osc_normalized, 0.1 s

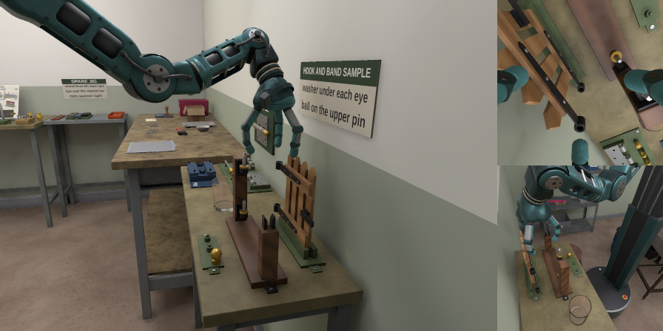R 614 53 1092, 1 0 -100, -37 93 0, 97, tips 0 -61 153, 47 27 152, -47 27 152. Camera 264 -640 1277, 36 89 -29, 93 -38 1

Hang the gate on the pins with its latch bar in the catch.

[0.038, -0.028, -0.002, 0.000, 0.000, 0.000, -0.06, 0.000, 0.017, 0.000, -0.025, -0.011, -0.001, 0.026, -0.011, -0.001]
